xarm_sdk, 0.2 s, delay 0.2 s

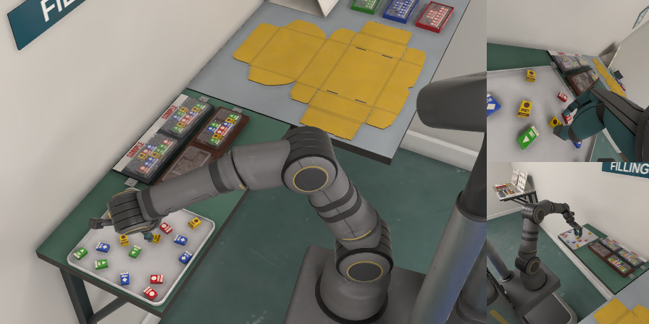R 474 44 834, 0 0 -100, 9 -100 0, 12, tips 13 22 105, 13 58 106, 6 36 62. Base. Camera 72 717 1829, 21 -66 -72, -95 -31 1
arm.set_servo_cartesian([473.6, 43.7, 834.1, 180.0, -0.1, 5.2])
arm.set_gripper_position(131)
arm.move_thumb(13.3, 21.9, 104.8)
arm.move_index(12.9, 57.6, 105.8)
arm.move_middle(5.5, 36.3, 61.8)
base.move(0.0, 0.0, 0.0)

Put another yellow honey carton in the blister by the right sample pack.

arm.set_servo_cartesian([474.1, 44.6, 832.2, 180.2, 0.0, 5.3])
arm.set_gripper_position(134)
arm.move_thumb(13.4, 21.7, 104.8)
arm.move_index(12.9, 57.4, 105.7)
arm.move_middle(5.5, 36.2, 61.2)
base.move(0.0, -0.1, 0.0)
